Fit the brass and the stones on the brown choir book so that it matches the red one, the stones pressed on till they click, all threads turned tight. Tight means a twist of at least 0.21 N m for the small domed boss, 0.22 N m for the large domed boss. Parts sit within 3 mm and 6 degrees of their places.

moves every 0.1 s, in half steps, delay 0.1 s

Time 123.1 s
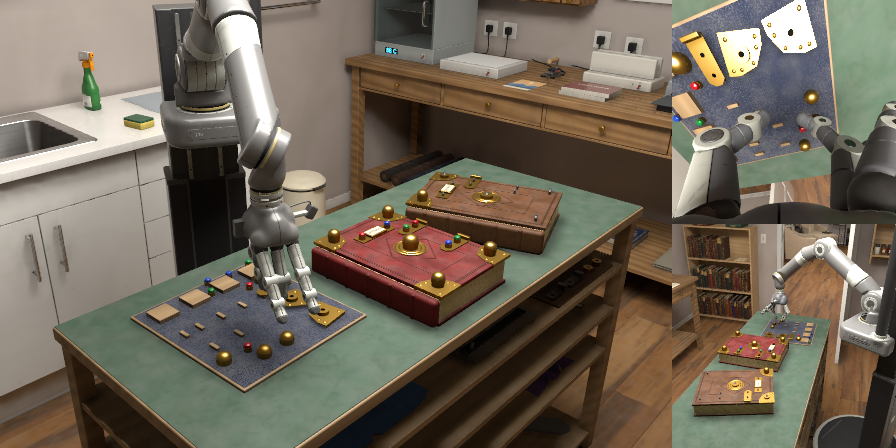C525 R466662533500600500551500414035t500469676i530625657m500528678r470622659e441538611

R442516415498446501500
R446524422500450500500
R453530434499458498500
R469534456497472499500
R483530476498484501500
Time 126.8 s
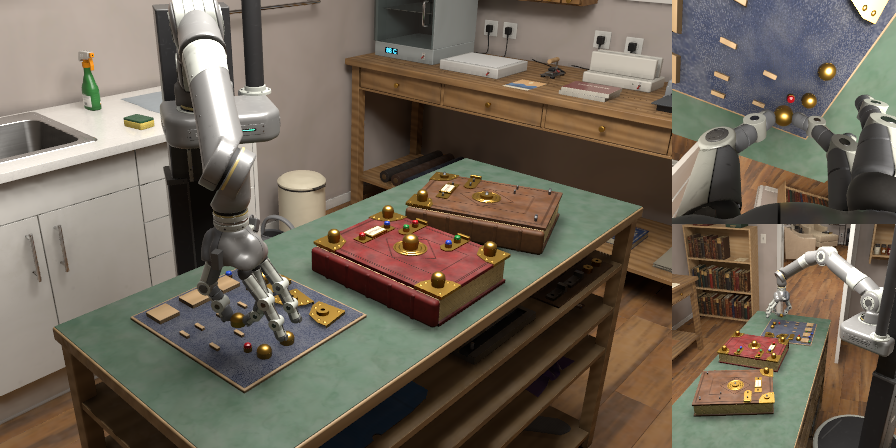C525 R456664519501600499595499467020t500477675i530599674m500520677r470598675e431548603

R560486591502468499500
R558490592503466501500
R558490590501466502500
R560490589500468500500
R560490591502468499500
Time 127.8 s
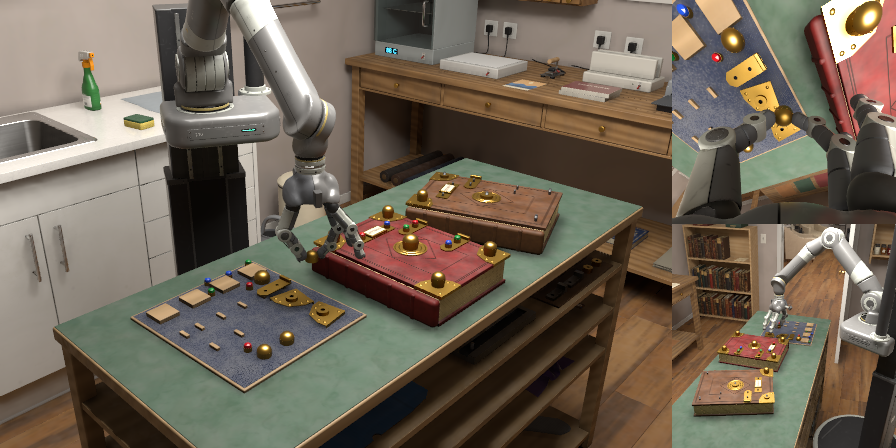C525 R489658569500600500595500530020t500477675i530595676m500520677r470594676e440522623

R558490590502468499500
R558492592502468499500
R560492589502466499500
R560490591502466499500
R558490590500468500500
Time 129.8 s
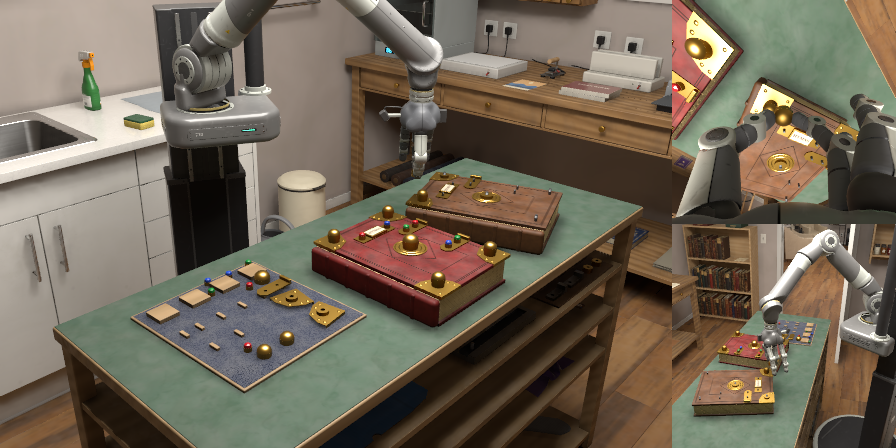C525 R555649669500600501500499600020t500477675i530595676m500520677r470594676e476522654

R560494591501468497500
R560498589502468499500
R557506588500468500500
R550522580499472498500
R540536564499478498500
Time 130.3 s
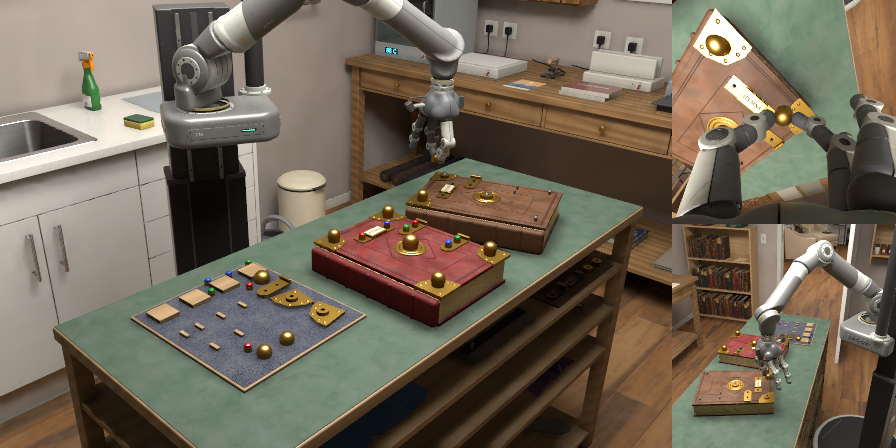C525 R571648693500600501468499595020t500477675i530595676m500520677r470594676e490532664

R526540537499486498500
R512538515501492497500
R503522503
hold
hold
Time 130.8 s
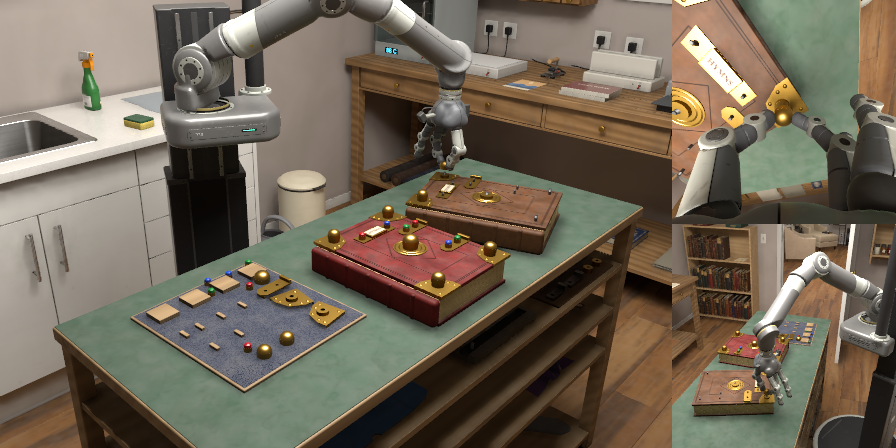C525 R577658703500600501457499590020t500477675i530595676m500520677r470594676e497541669

R498498501
hold
hold
R497498499
hold
hold
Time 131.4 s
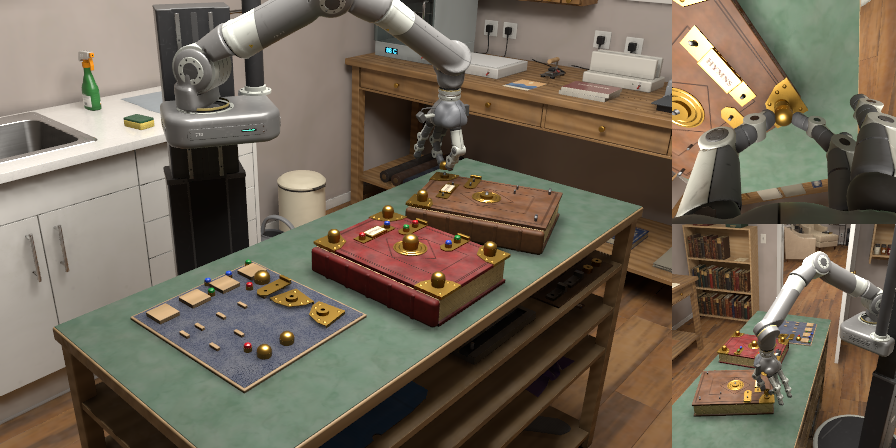C525 R577657703501600501457499590020t500477675i530595676m500520677r470594676e497540668

hold
R501504497499500503500
R503510497
R502512499500500500500
R500510500
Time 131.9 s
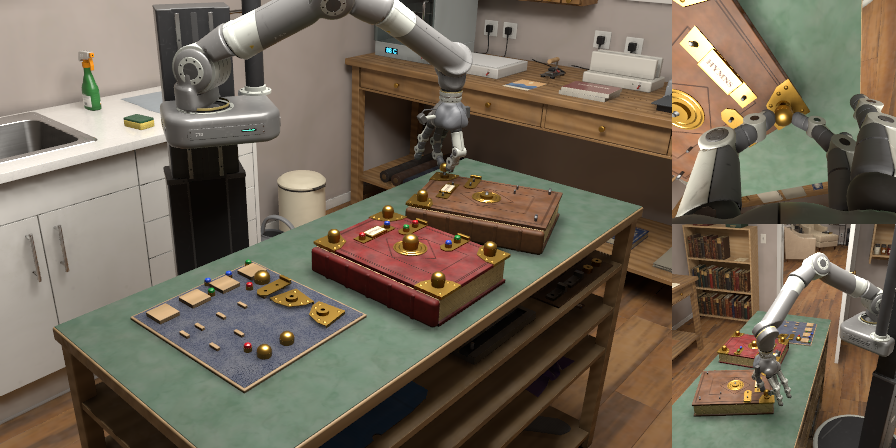C525 R578659703500600500457499590020t500477675i530595676m500520677r470594676e498542669

R497508499
R498508501500508500500
R500504500500542500500
R500500500500580500500
R499500498500598500500
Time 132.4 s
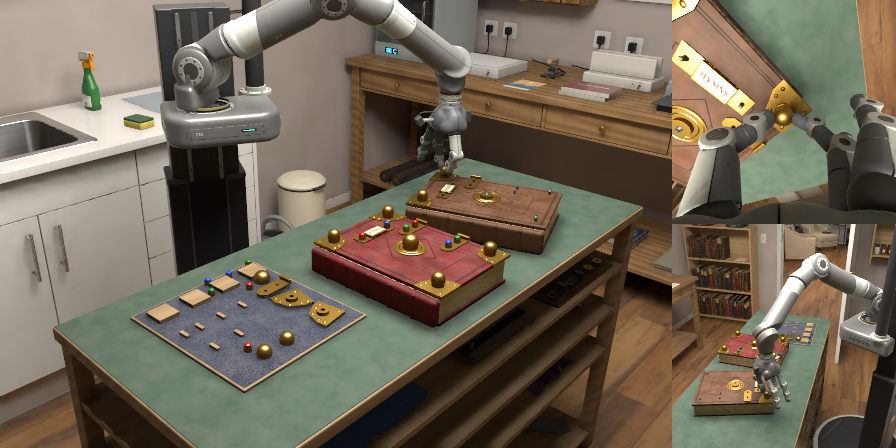C525 R578661703500600501478499597020t500477675i530595676m500520677r470594676e498542669

R499500498500602500500
R497500499500602500500
R497500499500600500500
R498500501500600500500
R498500501500602500500
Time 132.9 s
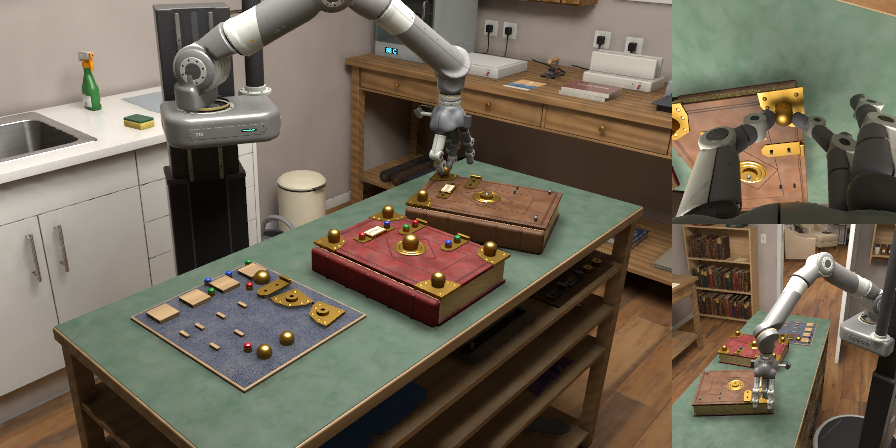C525 R578661702501600501567499574020t500477675i530595676m500520677r470594676e498539676

R497500499500602500500
R498500501500600500500
R498500501500600500500
R498500501500600500500
R498500501500600500500
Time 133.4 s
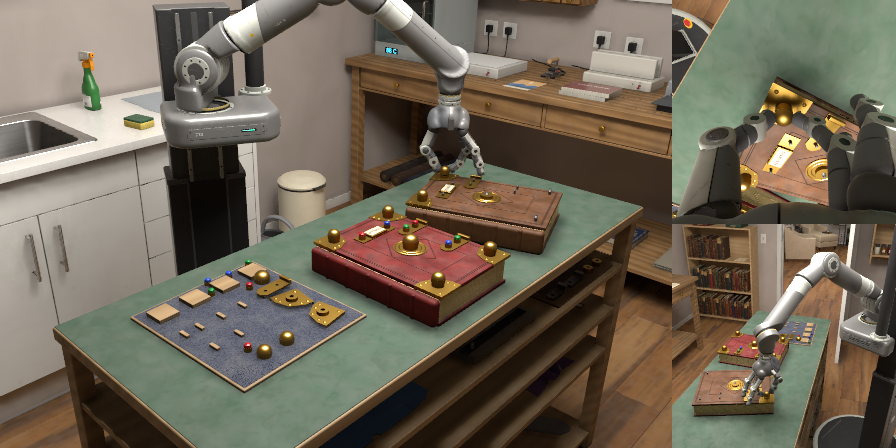C525 R577661702501600500599499486020t500477675i530595676m500520677r470594676e497536684

R498500501500600500500
R498500501500600500500
R498500501500600500500
R498500501500602500500
R498500501500602500500
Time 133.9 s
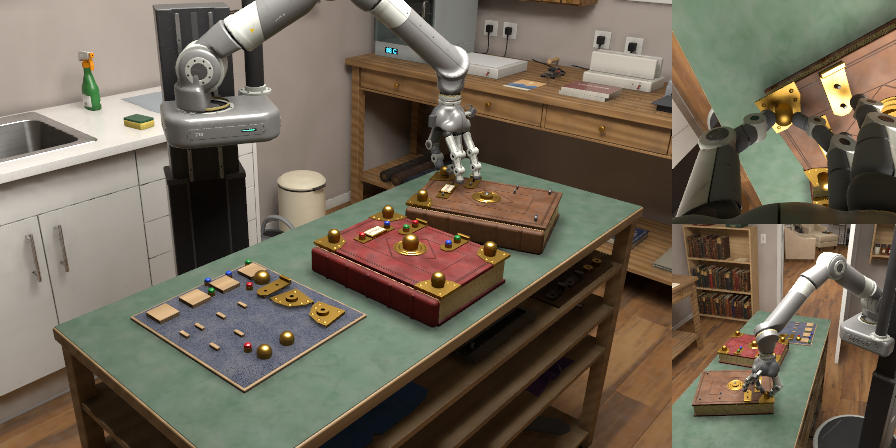C525 R577661702500600500545500411020t500477675i530595676m500520677r470594676e496535693

R498502501500600500500
R498502501500600500500
R498500501500600500500
R500502500500600500500
R500502500500600500500
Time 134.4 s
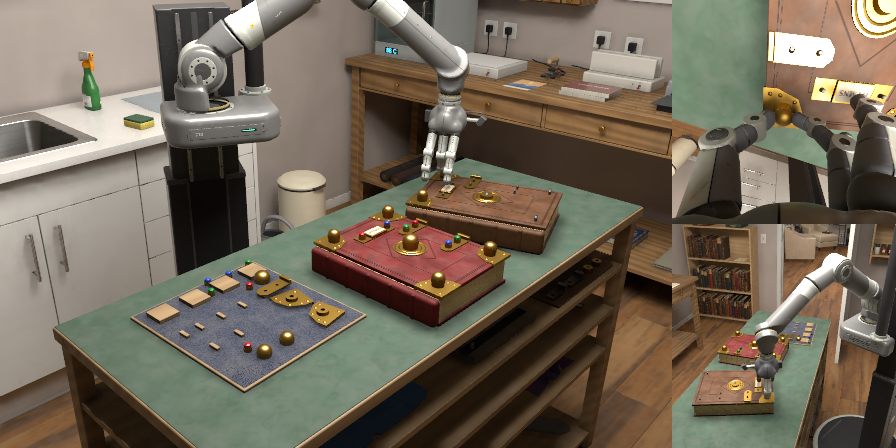C525 R577661702500600500452500412020t500477675i530595676m500520677r470594676e496536702

R500500500500592500500
R500500500500558500500
hold
hold
hold
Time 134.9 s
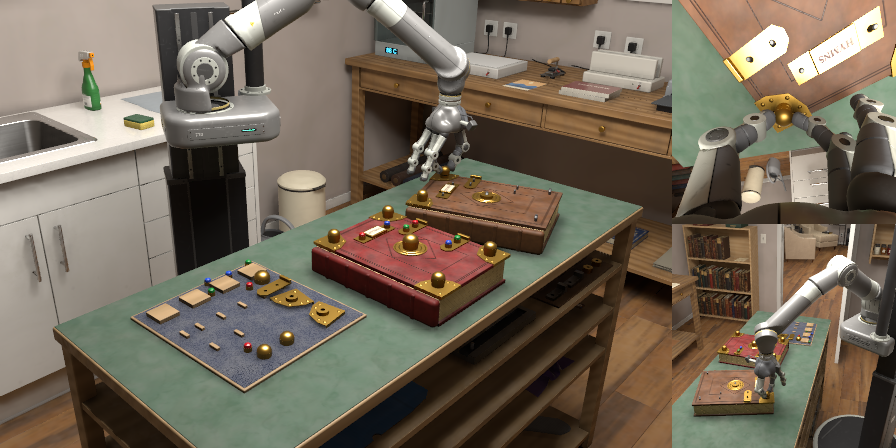C525 R577661703500600500413500450020t500477675i530595676m500520677r470594676e495537708

R500502500500500500500t500508497m500488496
Rt500499500m500499500
Rt500498500m500501500
Rt500497500m500502500
Rt500497500m500503500
Rt500495500i500508496m500505500r500509496
Ri500517491m500505500r500519490
Ri500523486r500518490
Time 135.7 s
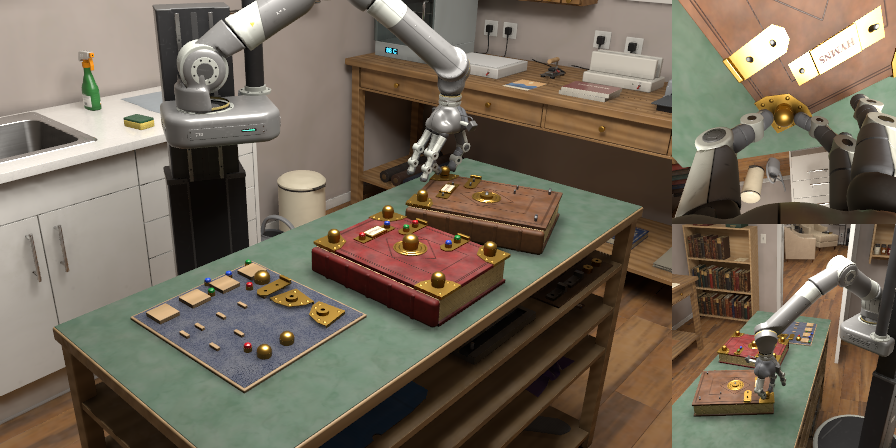C525 R577661703500600500413500450029t500473675i530596676m500525677r470596675e495537708

Ri500519487r500516490
Ri500510492r500512491
R498498501500476500500i500506495r500510492
R498498501500434500500t500499501i500505496r500507494
R499500498500404500500
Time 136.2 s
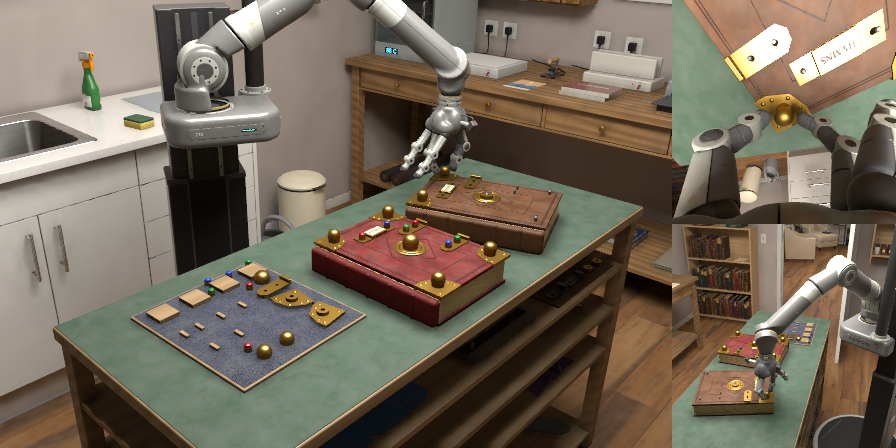C525 R577661703500600500417500444035t500470675i530619662m500528678r470620660e495537708

R499500498500396500500
R499500498499396498500i500503497
R497500499499396498500
R499500498502396499500i500503497m500500501
R502498499502396499500i500504496
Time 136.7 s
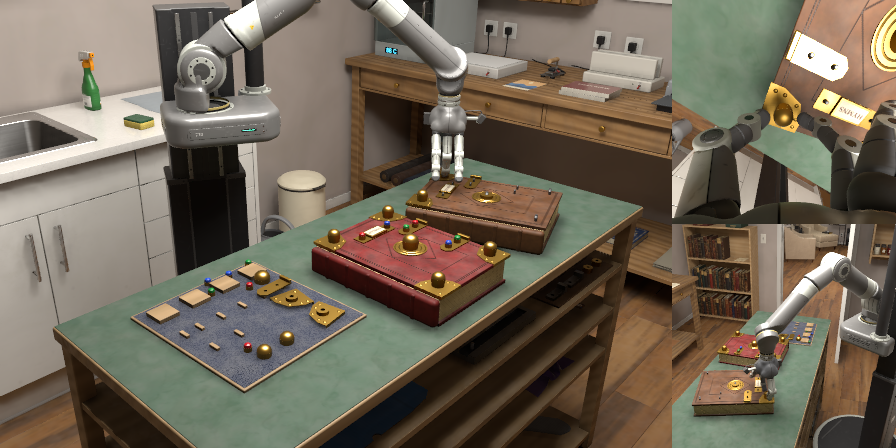C525 R577661702501600499499499400036t500469676i530622659m500528678r470624657e496535698

R502500499500396500500i500504496
R500500500500396500500
R498500501501396502500i500504496
R500498500501396502500i500503497
R500500500500396500500
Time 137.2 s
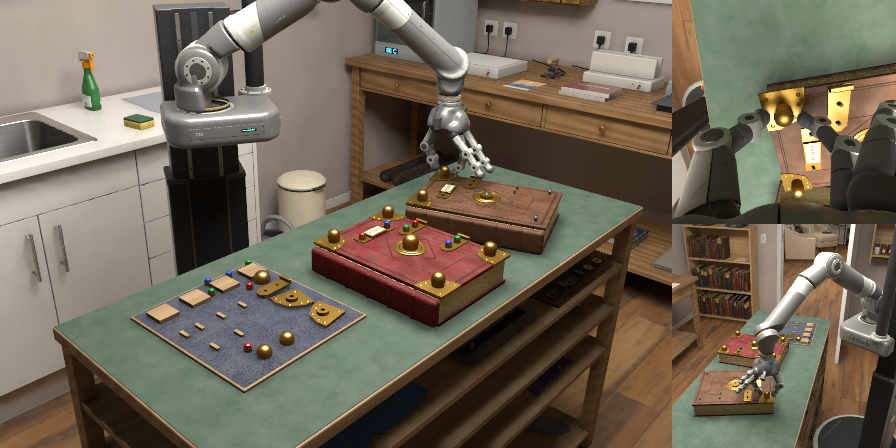C525 R577661702500600500584500446036t500469676i530622660m500529678r470624657e497536688

R498500501502396499500
R497500499500396500500
R499500498500398500500
R501500502500398500500i500503497
R500500500500396500500
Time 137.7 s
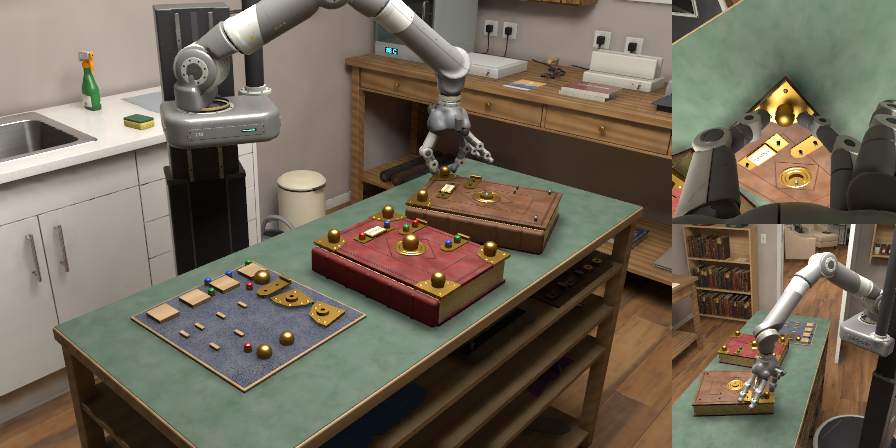C525 R577661702500600501591500541036t500469676i530621660m500529678r470624657e498538680

R497500499501396502500
R498500501500396500500i500503497
R501500502500396500500
R500500500500396500500
R500500500500396500500i500503497
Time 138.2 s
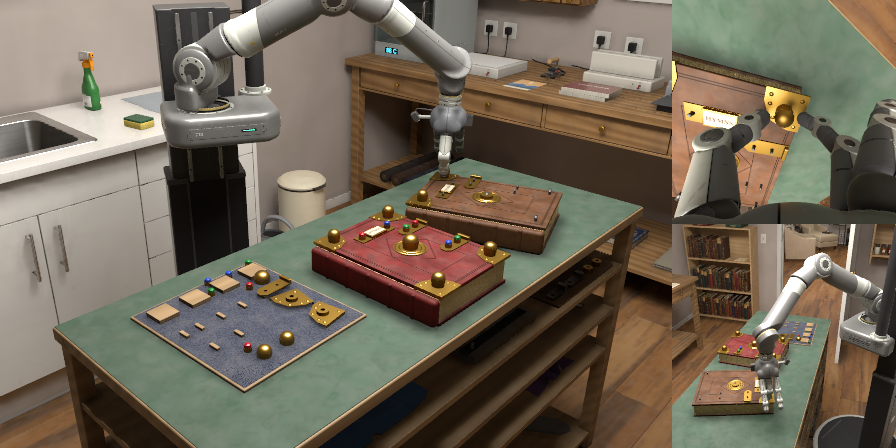C525 R577661702499600500515500599036t500469676i530619662m500529678r470624657e498541673

R499500498500396500500
R498500501500420500500i500503497
R498500501500462500500i500503497
Ri500503497
hold
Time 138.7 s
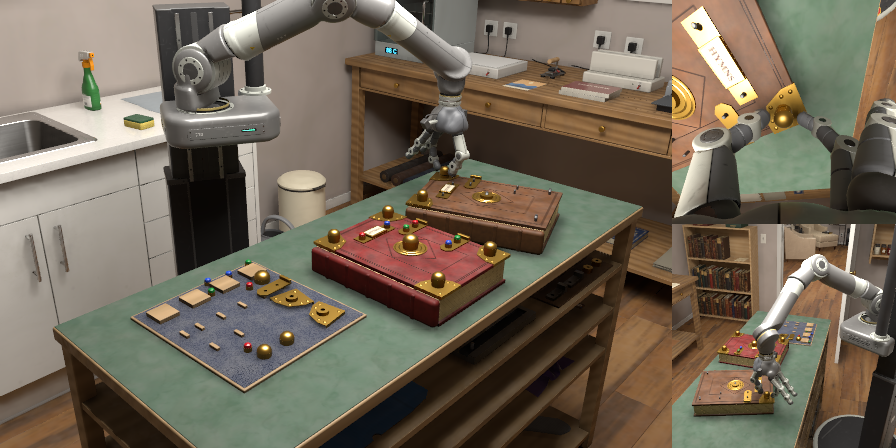C525 R577661702499600500441500581036t500469676i530617664m500529678r470624657e499543668

Ri500505496
Rt500506500i500509492m500494500
hold
Rt500506500
Rt500504499i500505496m500494498r500500501
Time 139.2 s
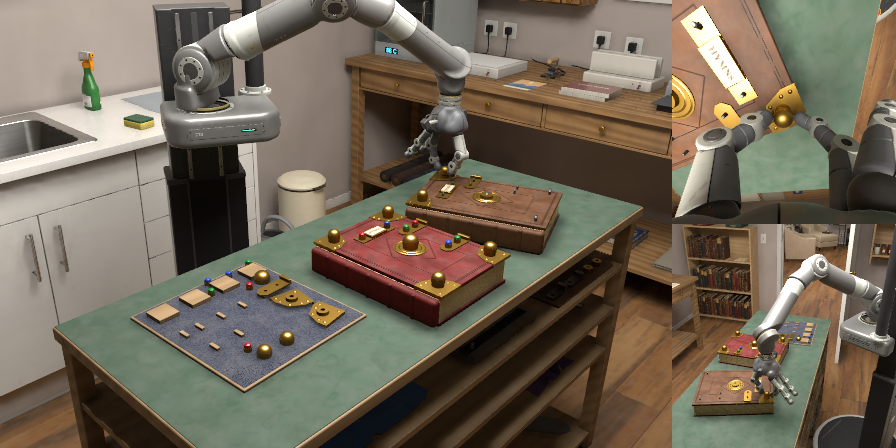C525 R577661702499600500442500581027t500473676i530620662m500524678r470624657e499543668

R500500500500510500500t500509497i500501499m500487495r500495504
R500500500500528500500t500511496i500496503m500483494r500493506
R500498500500554500500t500510497i500492506m500486495r500492506
R500498500500582500500i500492506m500486495r500492506
R499498498500598500500i500492506r500492506
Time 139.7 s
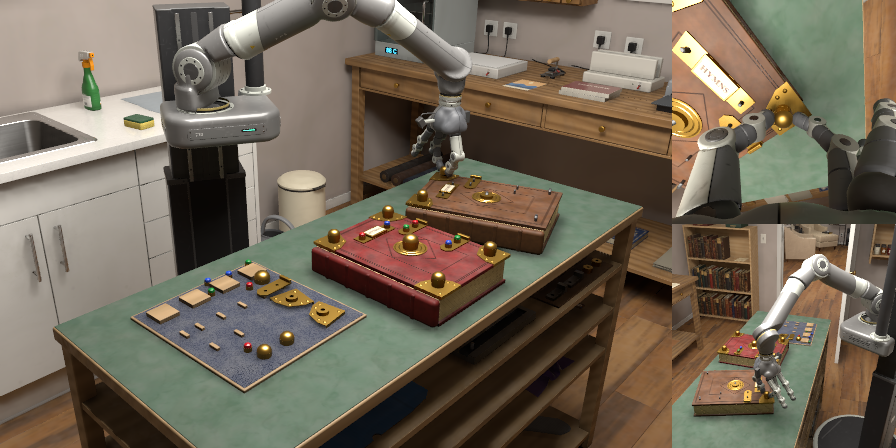C525 R577661703499600500469500595022t500476676i530616664m500521677r470617663e499543670

R499498498500602500500t500508497i500492505m500487496r500492505
R501498497500604500500i500492505m500488496r500492505
R501498497500604500500t500507498i500492505r500492505
R499498498500604500500t500506498i500492505m500490497r500492505
R499498498500604500500r500492505
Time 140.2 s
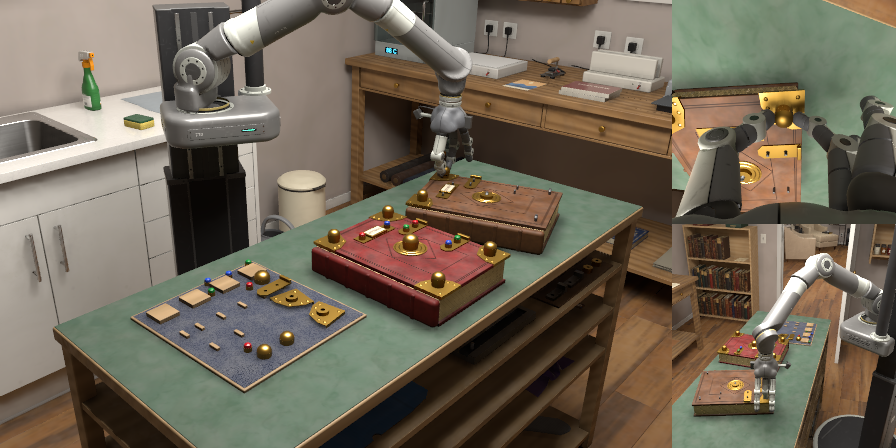C525 R577661703499600501562500578022t500476676i530604672m500522678r470605671e498540676

R499498496498604501500r500492504
R499500496498604501500t500505498m500491497
R499500496500606500500t500504499m500491497
R499500496500608500500i500500499m500492498
R497500497500608500500i500501499m500492497
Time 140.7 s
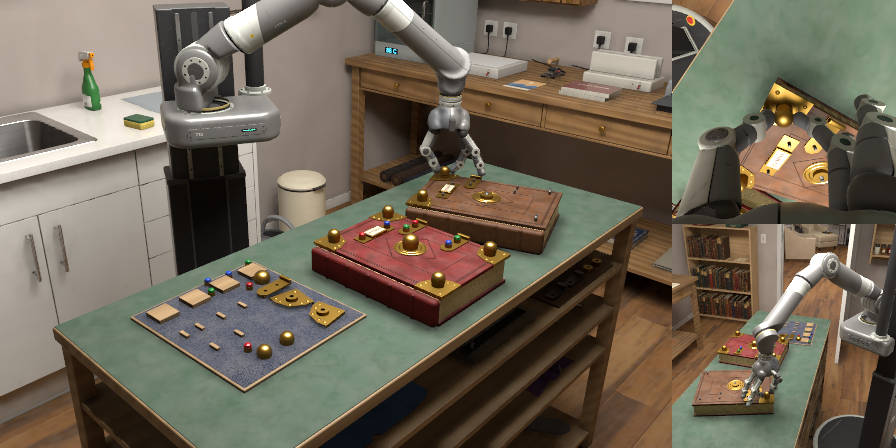C525 R577661702500600501599500490023t500476676i530599675m500522678r470596676e497537683

R497500499500608500500i500500499r500501500
R497500499500608500500t500504499i500499500m500493498r500502499
R497500499498608501500i500500499r500503498
R497500499498608501500i500501500
R498500501500608500500r500502499
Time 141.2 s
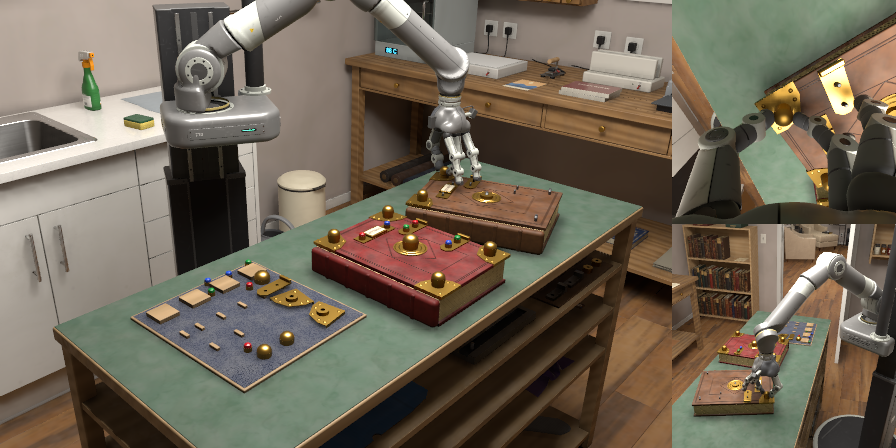C525 R577661702500600500542500409023t500475676i530599674m500522678r470598675e496536693

R497500499500608500500
R497500499500608500500t500504499i500502499m500495499r500503499
R500502500497608499500t500503499i500504498m500496499r500504498
R500502500498608501500i500506496m500497499r500506497
R500500500500608500500t500502499i500507496m500498499r500507496e497508533
